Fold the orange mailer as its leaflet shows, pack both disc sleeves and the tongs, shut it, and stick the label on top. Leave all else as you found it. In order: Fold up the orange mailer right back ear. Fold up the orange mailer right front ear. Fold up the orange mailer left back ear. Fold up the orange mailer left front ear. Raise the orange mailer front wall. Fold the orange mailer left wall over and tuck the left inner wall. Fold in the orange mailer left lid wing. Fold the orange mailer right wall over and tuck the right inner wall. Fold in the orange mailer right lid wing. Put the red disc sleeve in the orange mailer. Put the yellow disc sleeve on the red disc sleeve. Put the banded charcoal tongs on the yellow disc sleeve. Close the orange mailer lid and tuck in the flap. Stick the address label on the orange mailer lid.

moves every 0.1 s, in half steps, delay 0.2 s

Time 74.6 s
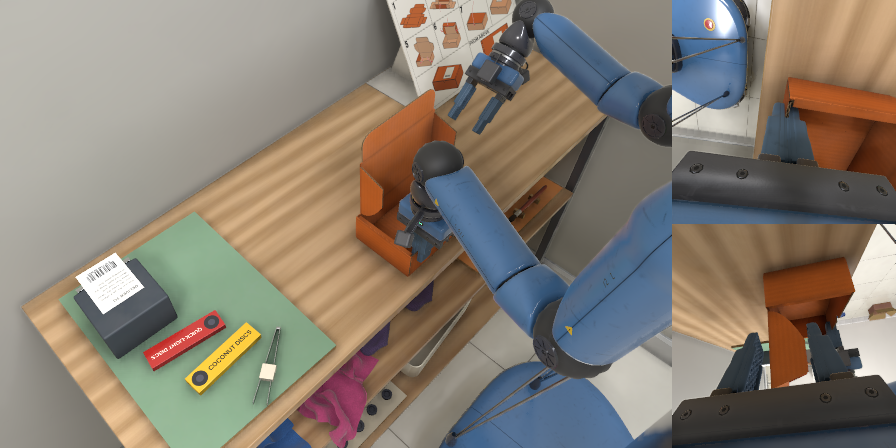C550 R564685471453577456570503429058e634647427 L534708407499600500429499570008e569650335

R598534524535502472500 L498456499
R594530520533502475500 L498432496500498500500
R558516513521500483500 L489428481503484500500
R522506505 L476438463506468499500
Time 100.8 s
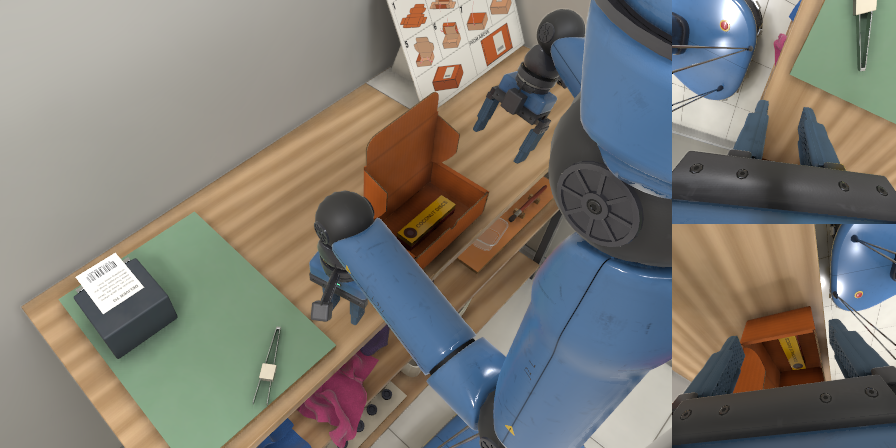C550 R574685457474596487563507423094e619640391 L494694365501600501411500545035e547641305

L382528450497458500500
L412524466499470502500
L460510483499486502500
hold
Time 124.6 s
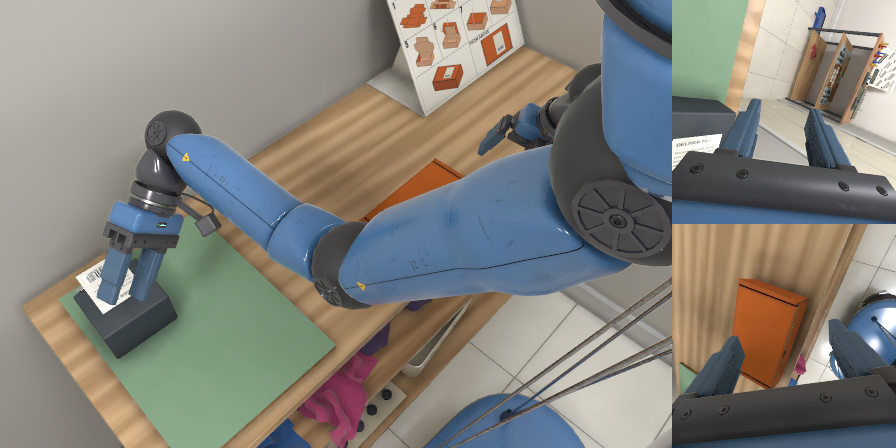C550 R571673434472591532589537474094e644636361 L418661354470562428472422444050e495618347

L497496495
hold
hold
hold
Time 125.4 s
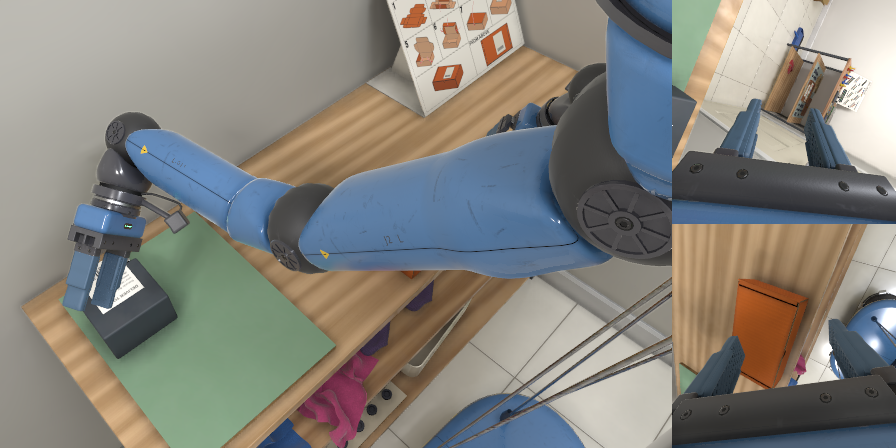C550 R571673434472591532589536474094e644636360 L412659351474557422482418446050e490614349

B495531458
B494537450
B494542443
B493545438
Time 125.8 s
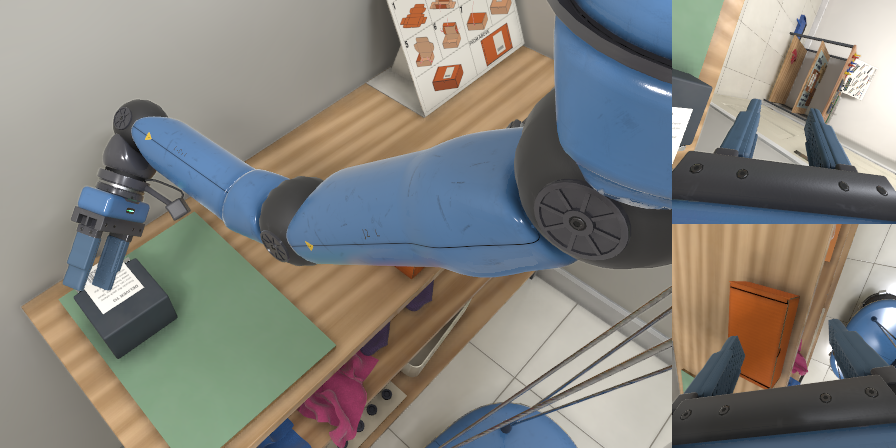C550 R575673428476591534586537465094e639636344 L409659362466557425477418448050e485614352

B493547436
L500500503 B494546436
B495544439
B494540445
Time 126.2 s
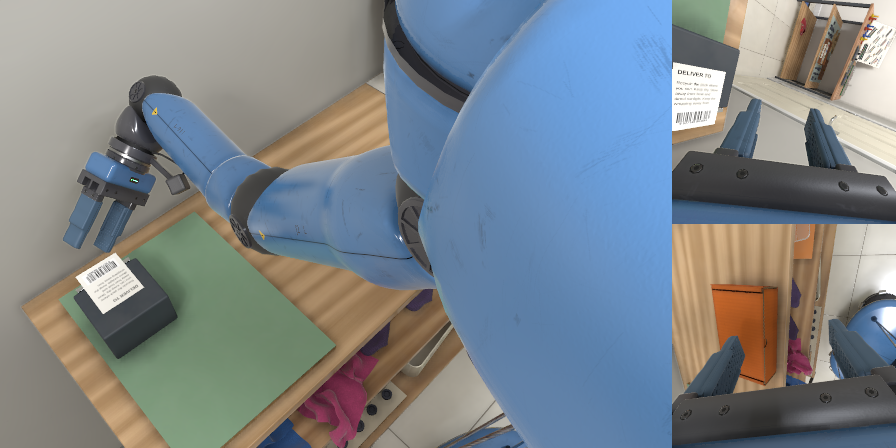C550 R580673414483591539578537449094e626636320 L404659381452557433467418453050e477614358

B494534454
B496526463
B497518474
B498509486
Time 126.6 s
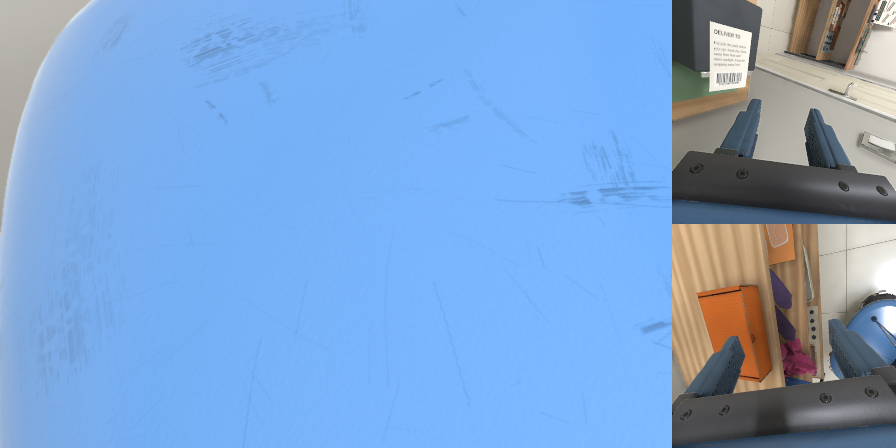C550 R582673403489591541569536437094e614636304 L403659399443558442460418459050e472614363

hold
hold
hold
hold
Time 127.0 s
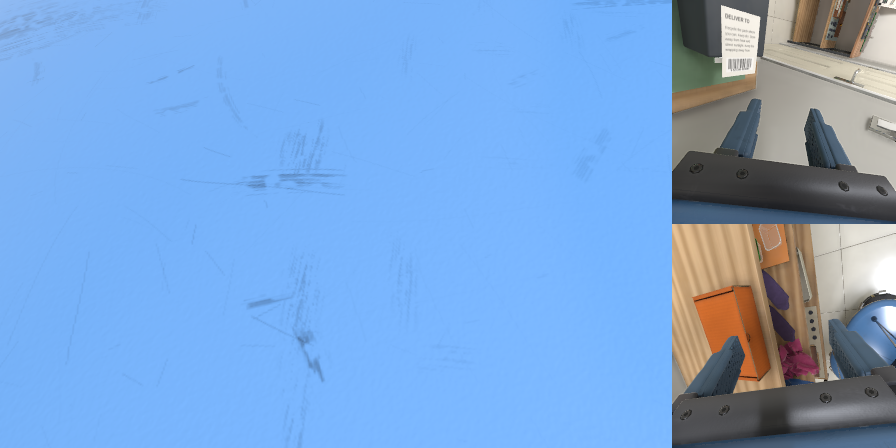C550 R583673400491591541566536434094e612636302 L404659403440557444458418461050e472614364

hold
hold
hold
hold
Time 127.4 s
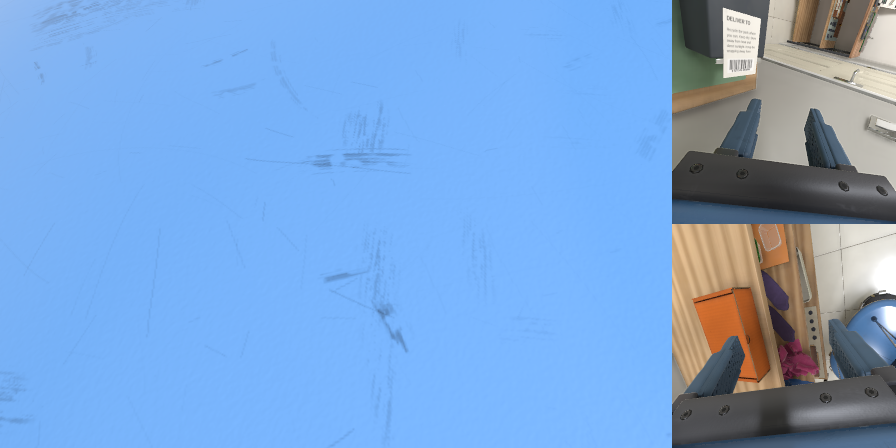C550 R583673401491591541566536435094e612636302 L404659403440557444458418461050e472614364

hold
hold
R500508500e500508500 L500508500e500508500
R498522499e500522500 L498522499e500522500
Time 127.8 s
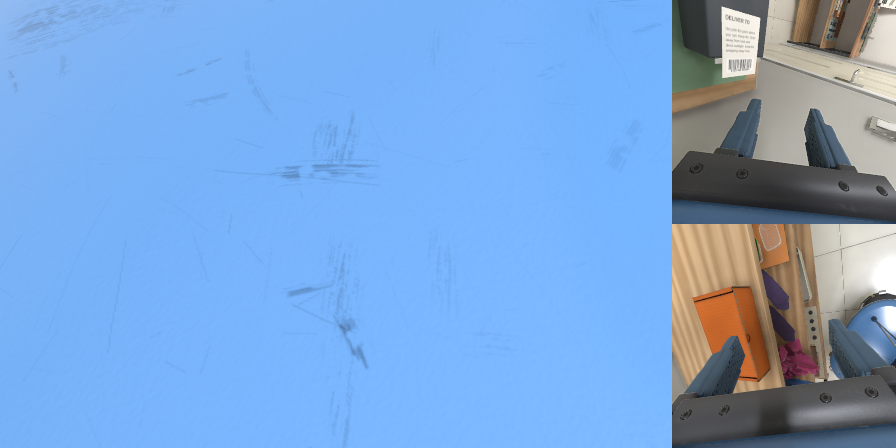C550 R583673401491591541566536434094e612636302 L404659403440557444458418461050e472614364

R498536499e500536500 L498536499e500536500
R500546500e501540498 L500548500e499540502
R502548501e501540498 L502550501e499540502
R502546501e500540500 L502544501e499538502
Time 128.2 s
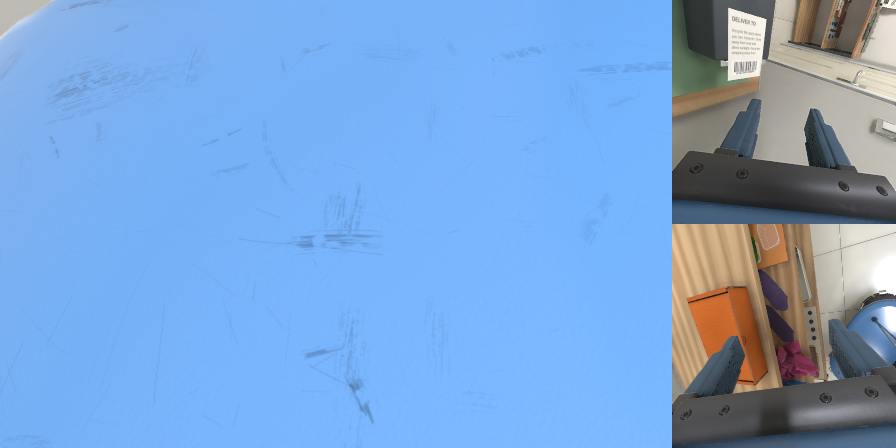C550 R583680400491591541566536434094e612643302 L404665403440557444458418461050e472620364

R500540500e500540500 L500538500e500540500
R500538497e500540500 L498538499e500540500
R500538497e500540500 L500540497e500540500
R500538500e500540500 L500538500e500540500
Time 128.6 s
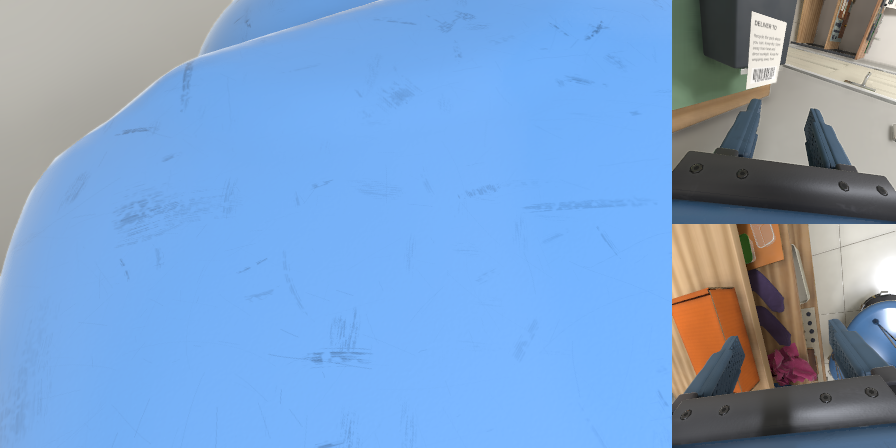C550 R583690401491591541566537434094e612652301 L404675403440557444458418461050e472629365

R500538500e499540502 L500538500e500540500
R500532500e499540502 L500530500e501542498
R500518500e499532504 L500518500e502536497
hold
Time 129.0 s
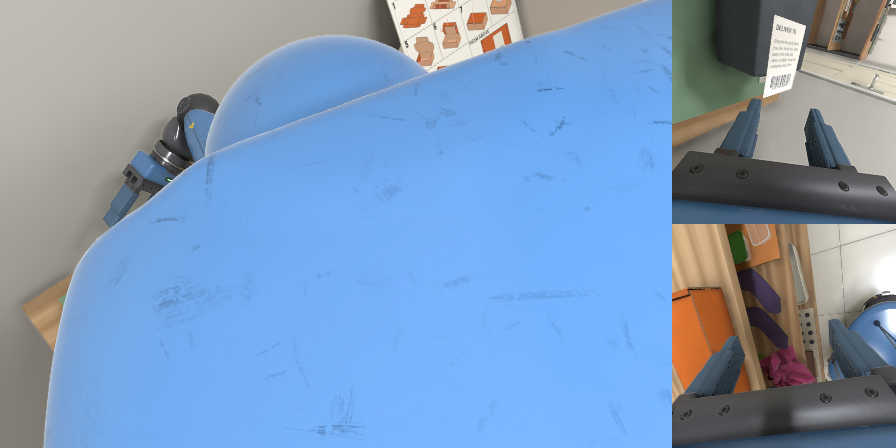C550 R583698400491591541566536434094e612661301 L404684403440557444458418461050e472638364

hold
hold
L501500498
hold
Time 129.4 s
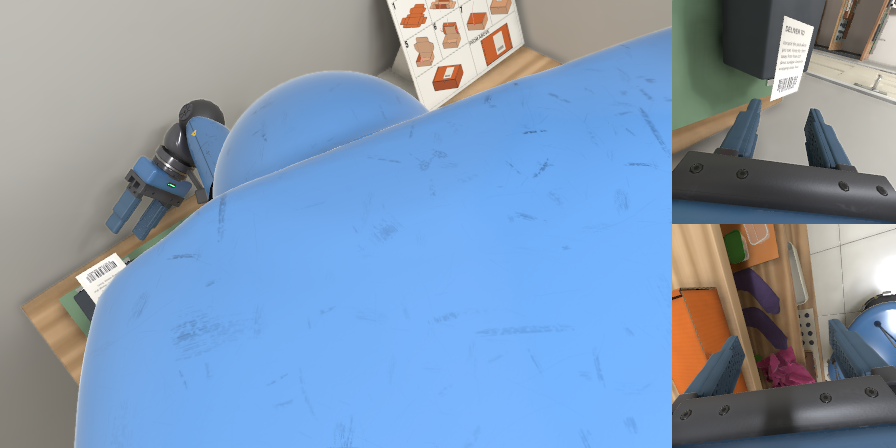C550 R583700401491591541566537435094e612663302 L404686403440557444458418461050e472640364

L494510495
L478526485
L471534479500502500500
L471532479
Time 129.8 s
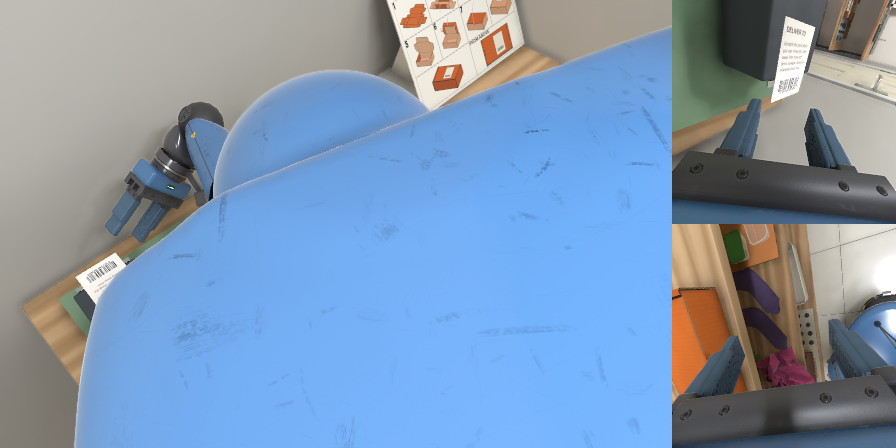C550 R583700400491591541566536434094e612663302 L402688402440557444458418461050e471640364

L473526479
L476518479
L485512483
hold
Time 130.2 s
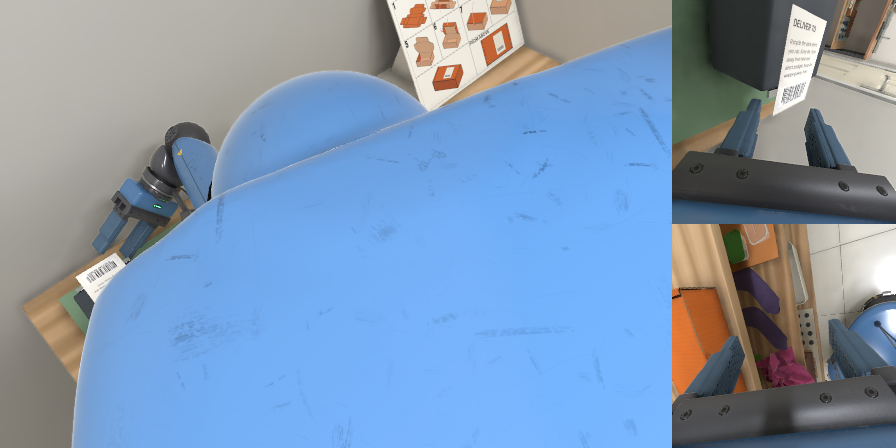C550 R583700400491591541566536435094e612663302 L396694397440557444458418461050e468641362

L498500499
L500500500500500500460
L500500500500500500460
L500498500500500500460
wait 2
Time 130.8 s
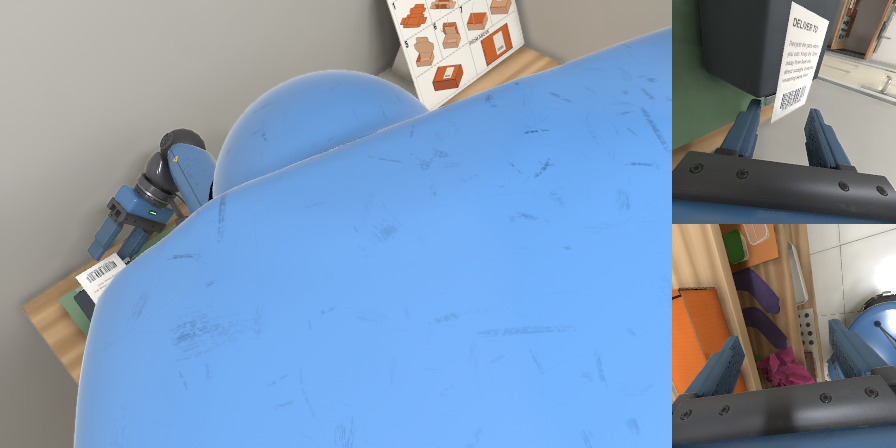C550 R583700400491591541566536434094e612663302 L395695396440557445458418461050e468641361

L500500500500500500466
hold
hold
hold
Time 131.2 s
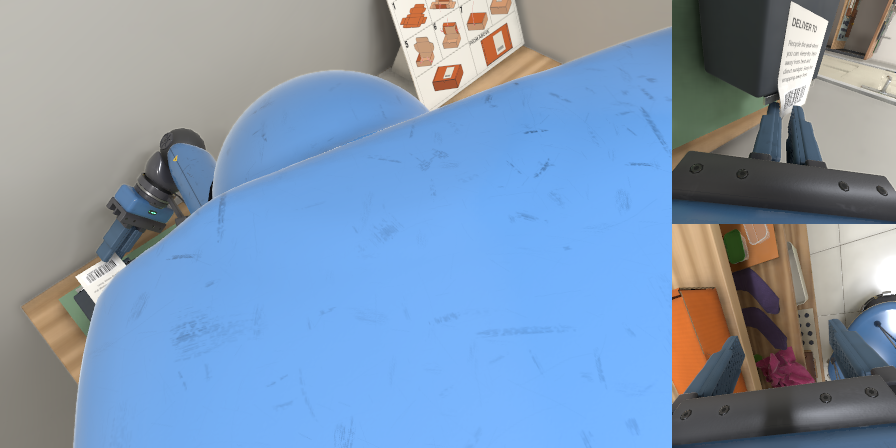C550 R583700400491591541566536435094e612663302 L395695396440557444458418461001e468641361

hold
hold
L503494500
L503484500
L505472497
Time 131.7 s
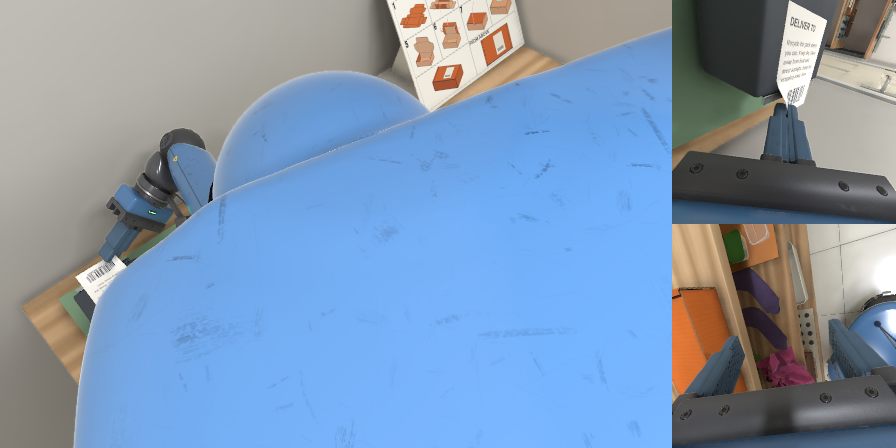C550 R583700400491591541566536435094e612663302 L395694396439557445458418462000e468641361

L508464493
L510456490
L514452486
L519450479
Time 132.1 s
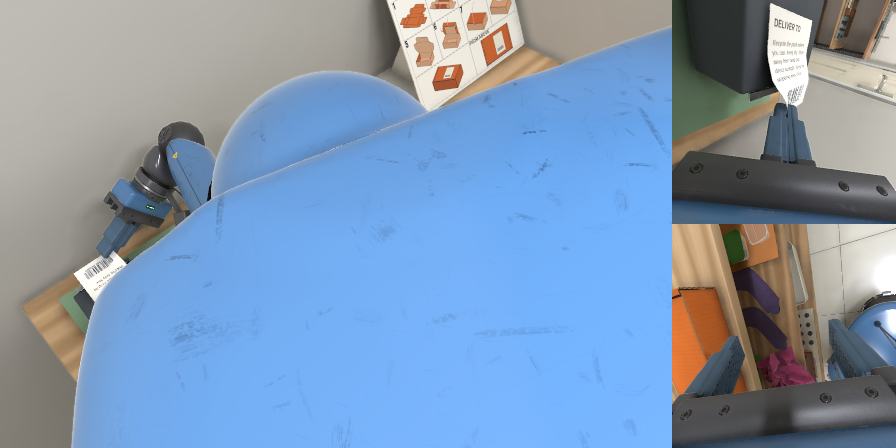C550 R583700400491591541566536434094e612663302 L396688395440557445458418461000e470645357

L521448476
L518444481
L513444487
L505466494
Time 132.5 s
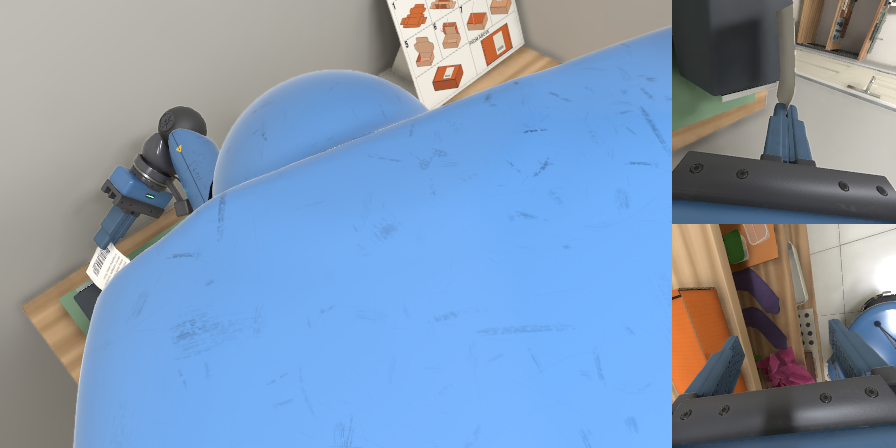C550 R583700400491591541566536434094e612663302 L400677391440558445458418461000e473650353

L501490498
hold
hold
L531502512499524492500
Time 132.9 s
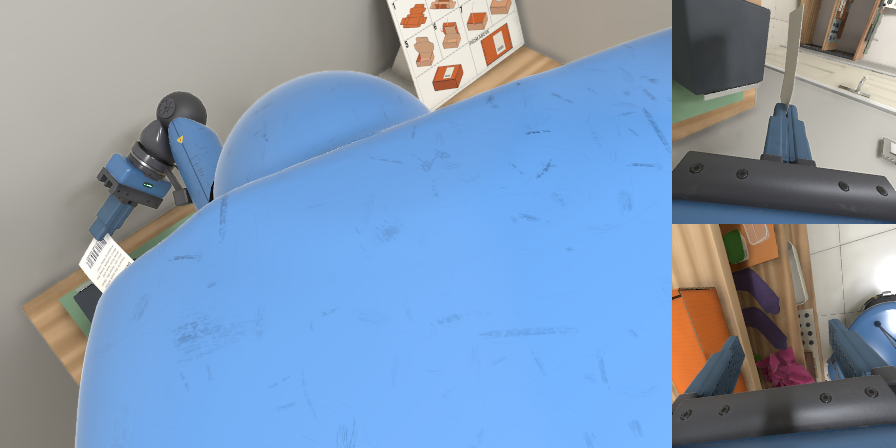C550 R583700400491591541566536434094e612663302 L401670390440558445458418461000e473650352

L563504524499546482500
L577504525499554479500
L579504526499556479500
L577506528499554479500
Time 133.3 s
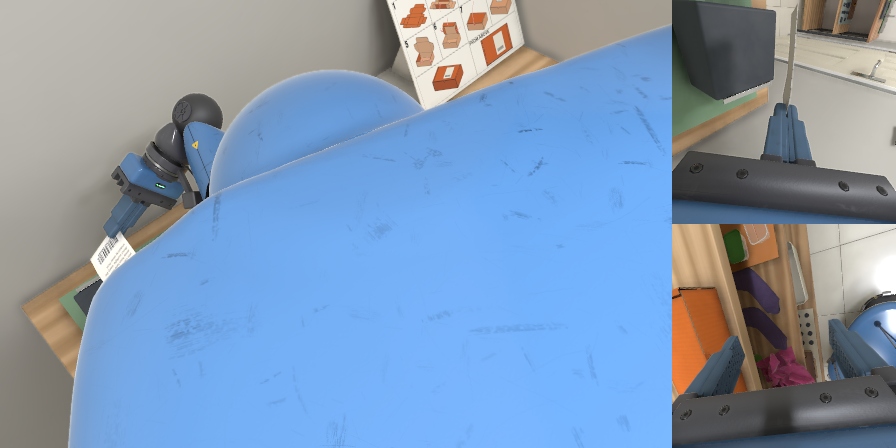C550 R583700401491591541566536434094e612663302 L410671393434563459443423473000e481656345

L576506530497554478500
L576508530499554479500
L580508528499554482500
L584506529500556484500
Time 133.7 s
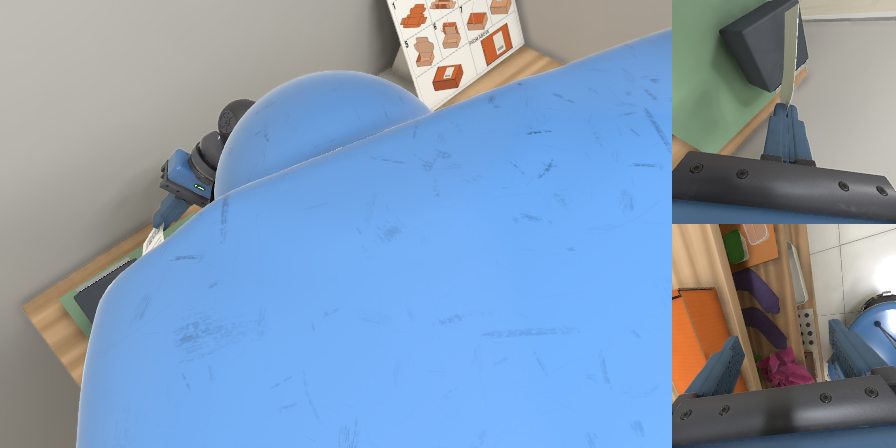C550 R583700400491591541566536434094e612663302 L428672399434574487425434503000e489661336

L586504530501558486500
L587504528503558487500
L589506530504556488500
L589508530504556488500
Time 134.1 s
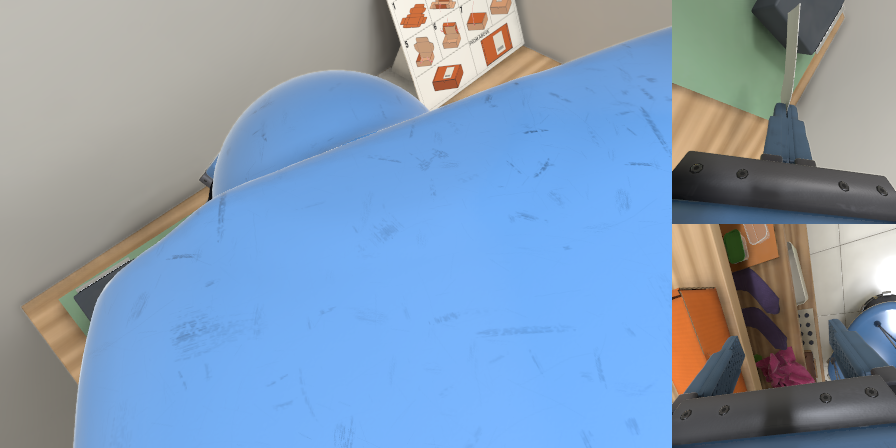C550 R583700400491591541566536434094e612663302 L447674405443581514427442536000e494665327

L590506528503558490500
L593506528506558492500
L596506530509558492500
L599506530509558492500
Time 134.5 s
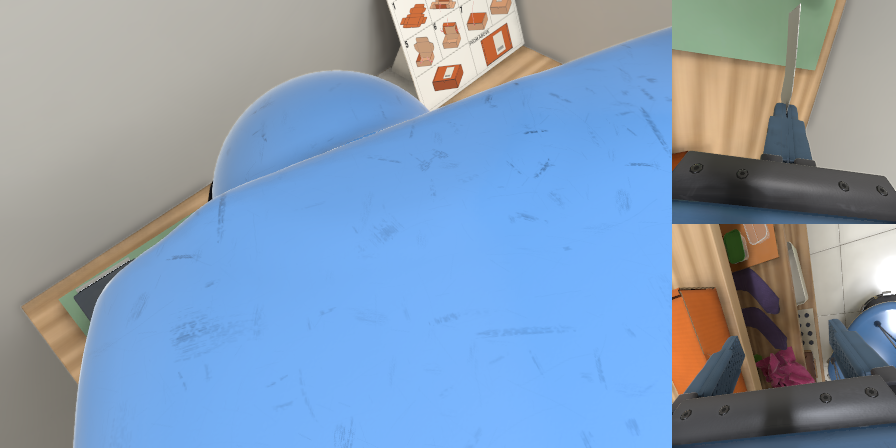C550 R583700400491591541566536434094e612663302 L467675411461584538445446564000e497666319

L600506528509556495500
L603508528511556496500
L604508529514558496500
L606508528515558494500
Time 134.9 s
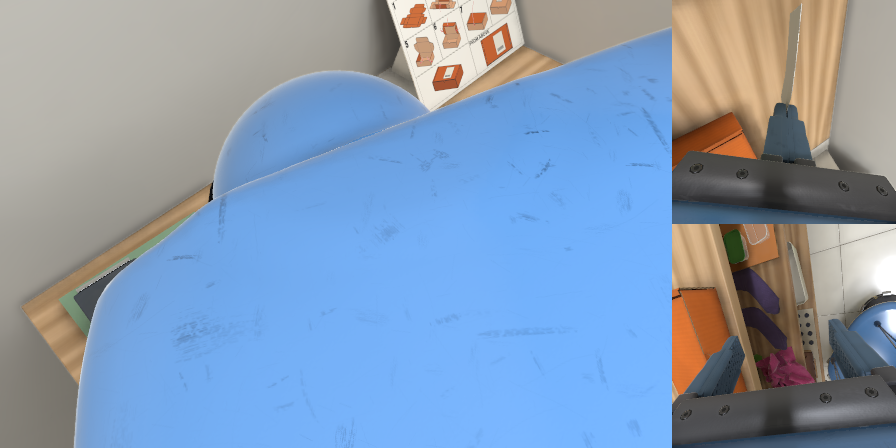C550 R583700400491591541566536434094e612663302 L490676417486582556475443578000e498667314

L607506526515556494500
L607506526518556496500
L609508527521554496500
L611508527522554495500
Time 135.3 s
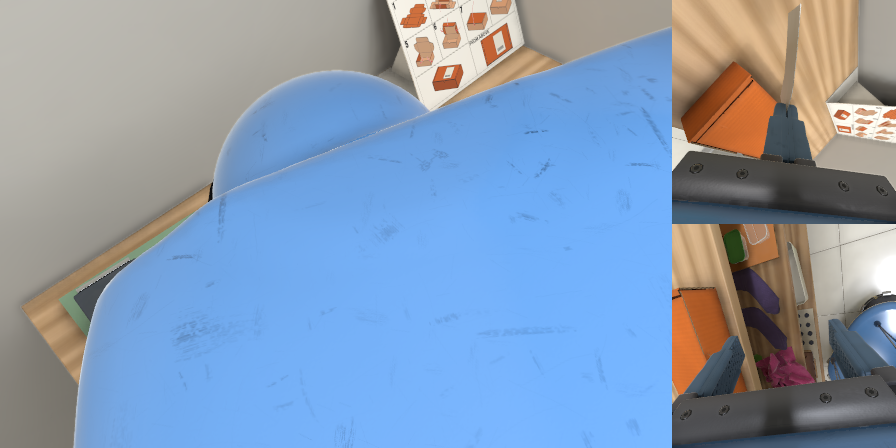C550 R583700400491591541566536434094e612663302 L514678422516575564507434575000e499667312

L610506526522554495500
L608506524524552496500
L602508522521548496500
L561504513512530497500
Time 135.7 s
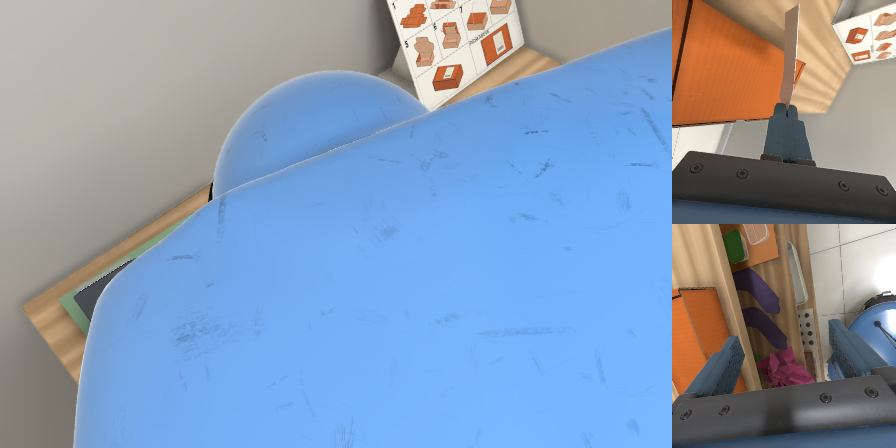C550 R583700400491591541566536434094e612663302 L538679427545563563532423554000e500667316

L519502505
hold
hold
hold
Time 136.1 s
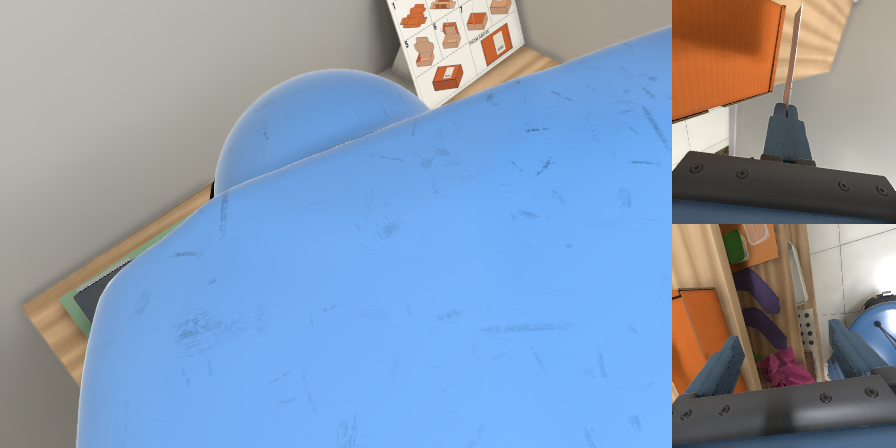C550 R583700401491591541566536434094e612663302 L550680429557557559540418541000e501666319

L499500502
L497510500
L494528495
L495538493500498500500
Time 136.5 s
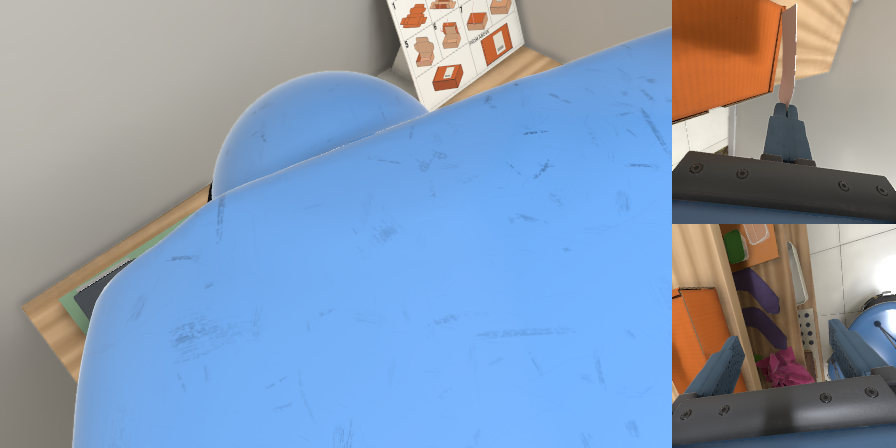C550 R583700400491591541566536434094e612663302 L549680430557557559540418541000e501666319

L498536496
L497534495
L493534492
L493528492
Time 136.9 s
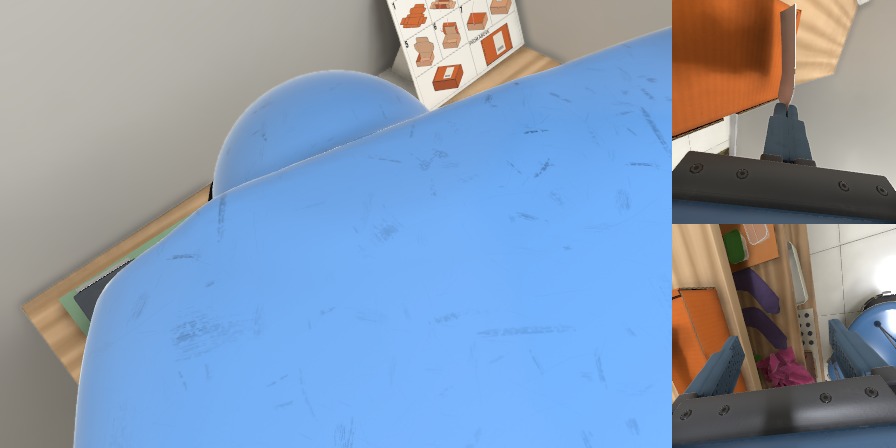C550 R583700400491591541566536435094e612663302 L549688428556557559539418542000e500667316

L492522491
L495516493500500500516
L500508500
L502506501
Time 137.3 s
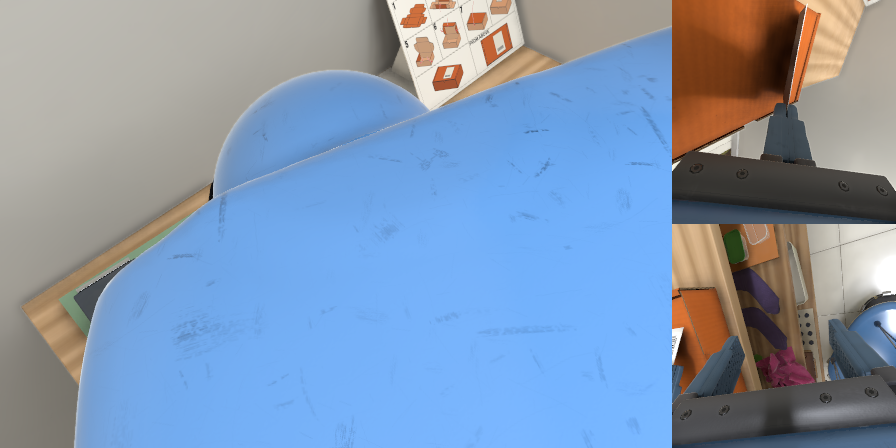C550 R583700400491591541566536434094e612663302 L547694427556557559539418542000e500667313

L500508500
L498510499
L497512498
L498510496
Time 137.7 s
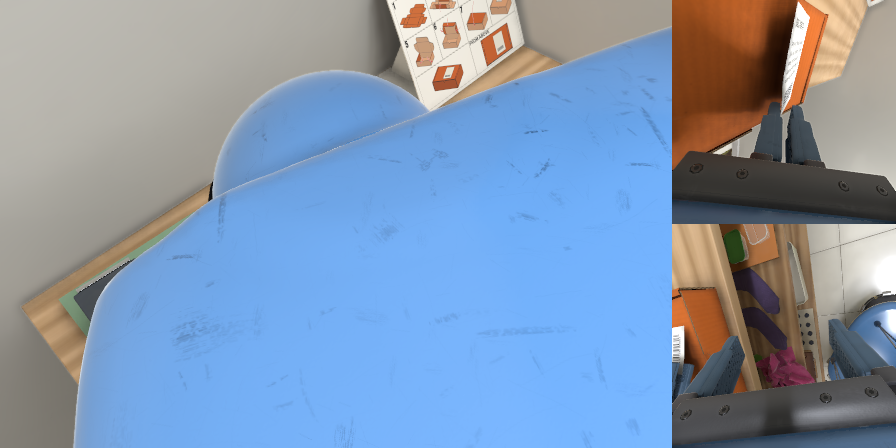C550 R583700400491591541566536434094e612663302 L547696427556557559539418542016e500667313

hold
hold
L500500500
hold
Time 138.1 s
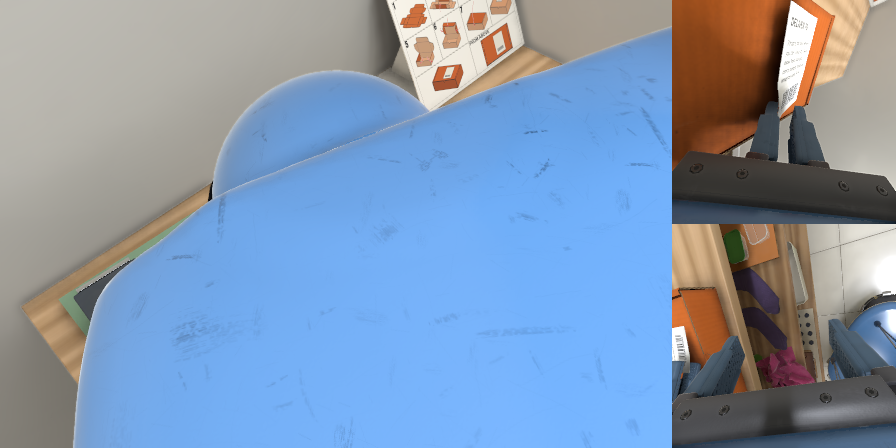C550 R583700400491591541566536435094e612663302 L547697426556557559539418542016e500667313

L500500500491500508507
L498498499474500523500
L500498500461500536515
L500502500455500541500
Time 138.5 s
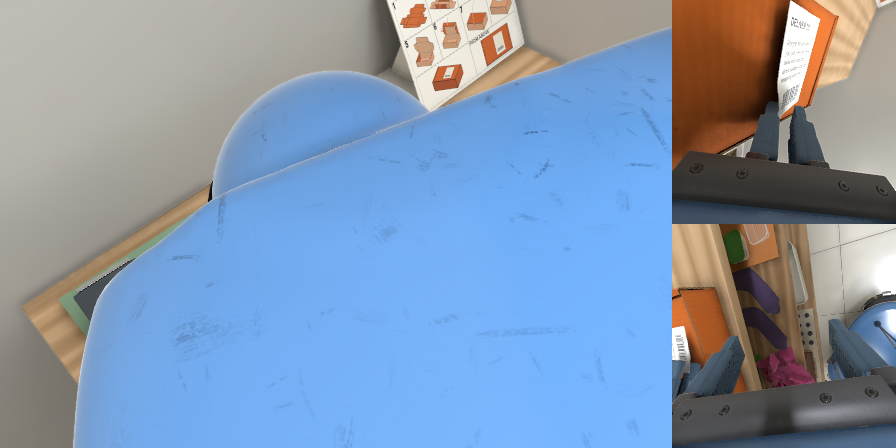C550 R583700400491591541566536435094e612663302 L547697426551567554546426549023e501667317

L500506500454500542505
L498508499452500544500
L498510499454500542504
L497510498456500539500
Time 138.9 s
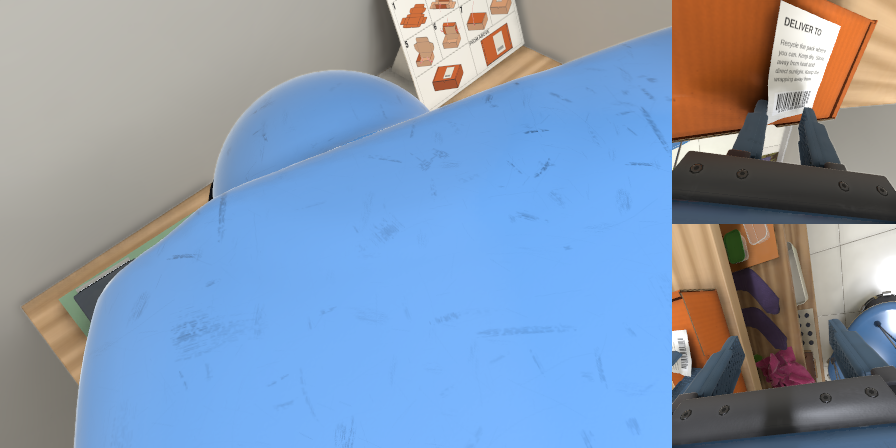C550 R583700400491591541566536434094e612663302 L546699426524593526564464568036e508661337

L498510496463500534500
L498510496469502529500
L498508496478502518500
L498502499491500508500
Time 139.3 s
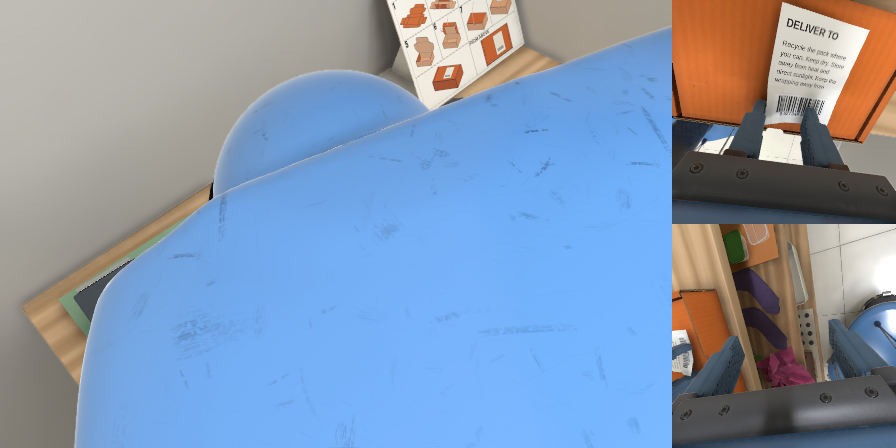C550 R583700400491591541566536434094e612663302 L546701426498600498569503572040e518651353

L498502499499500502503
L498504499500500500500
hold
hold
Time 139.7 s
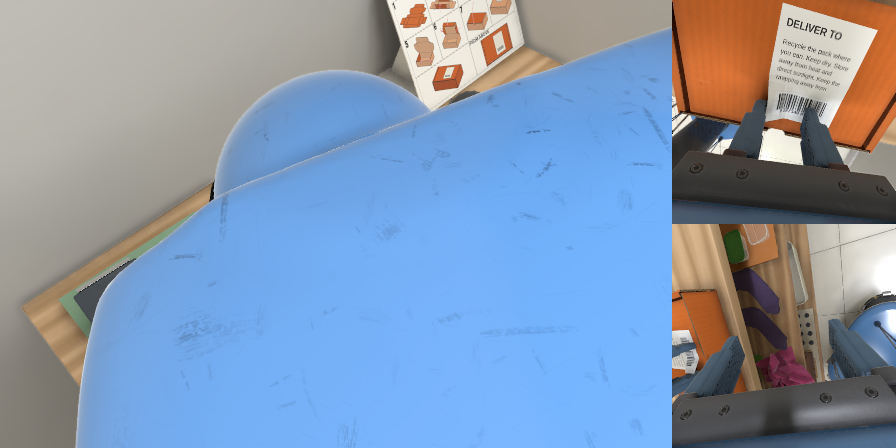C550 R583700400491591541566537435094e612663302 L546701426494600494569509572043e519649356

hold
hold
hold
L498504499500500500511
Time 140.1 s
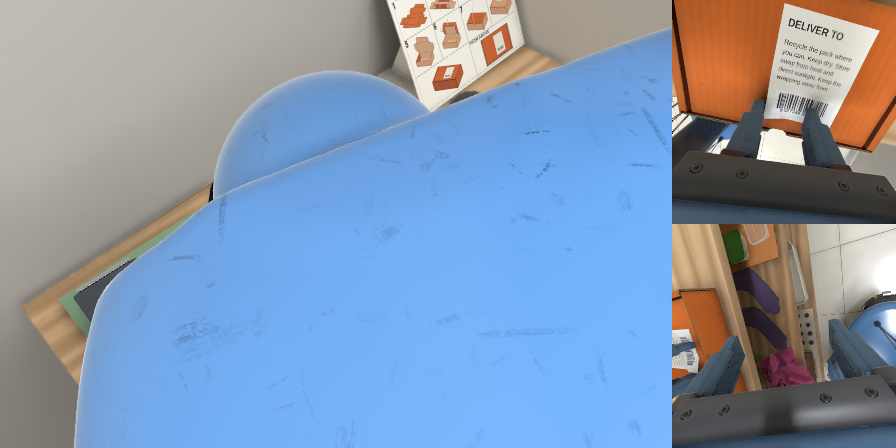C550 R583700400491591541566537435094e612663302 L546701426494600494569509572043e519649356

hold
hold
hold
hold
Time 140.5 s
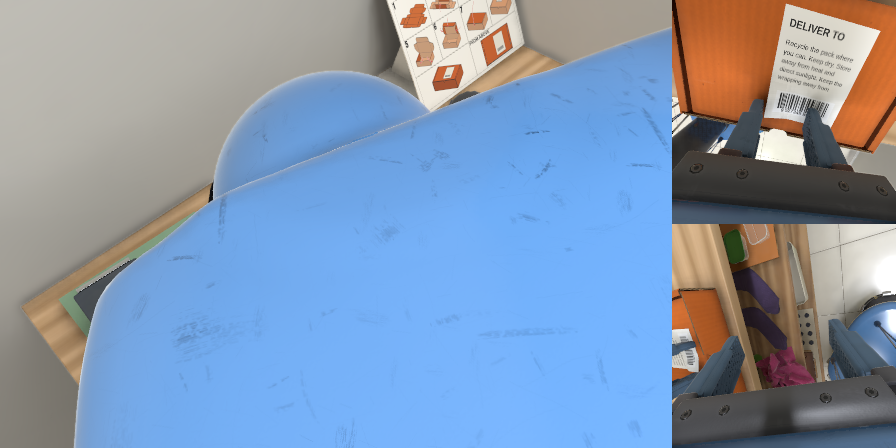C550 R583700400491591541566537435094e612663302 L546701426494600494569509572054e519649355

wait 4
L500504500498500499500
L500496500500500497500
L502482501505500494500
L502476501508500493500
L500486500
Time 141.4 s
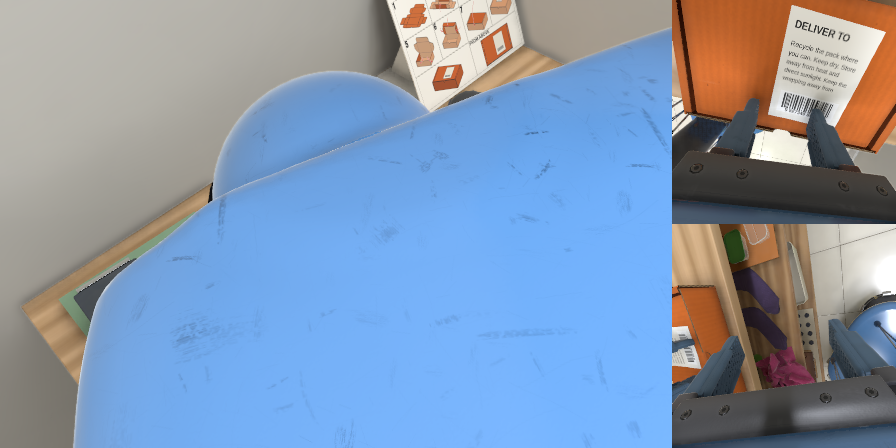C550 R583700400491591541566536434094e612663302 L546700426495600494569507572054e518650355

hold
hold
hold
L507504521502506497475
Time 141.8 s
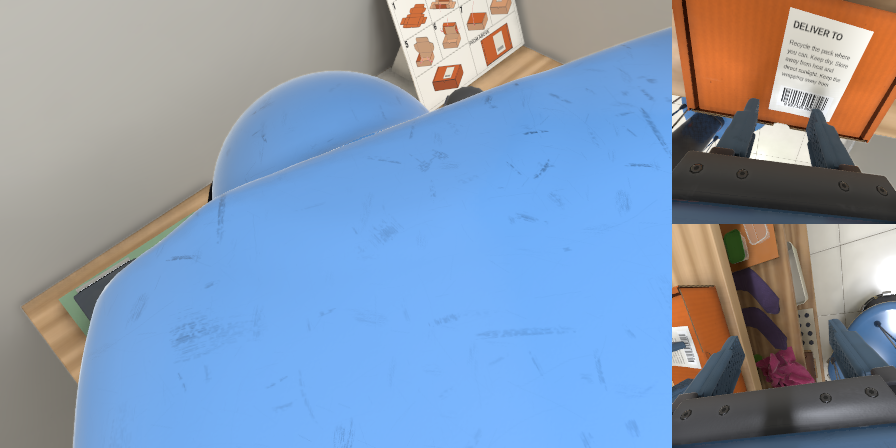C550 R583700400491591541566537435094e612663302 L546698426497600497569504572054e518650354

L510510539505512494500
L508518529
L503526510
L502518501
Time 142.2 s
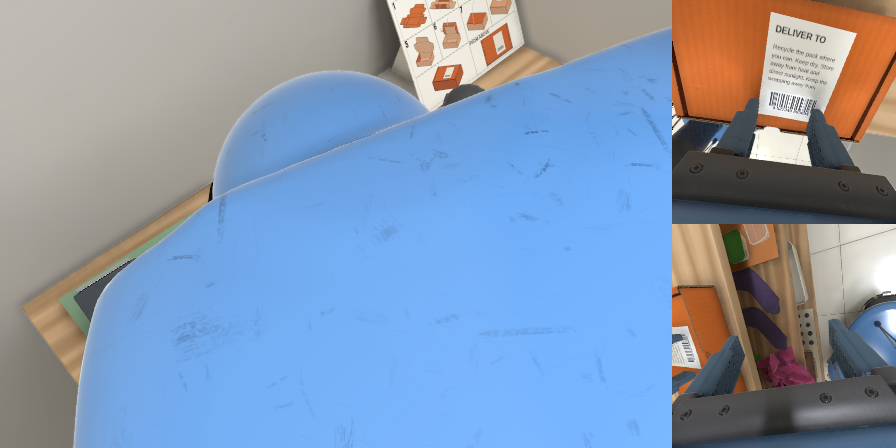C550 R583700400491591541566536435094e612663302 L547699431500600499573501569050e519648357

L500504497
L498496499
L495486503500502500500
L480486522
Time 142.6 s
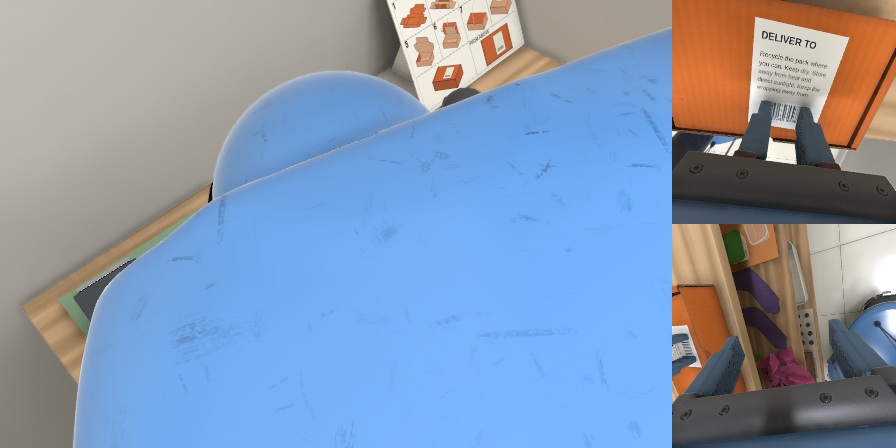C550 R583700400491591541566537435094e612663302 L547701431500600500573500569029e519648357

L466496537
R500498500 L473508527
L490516510
L497512500
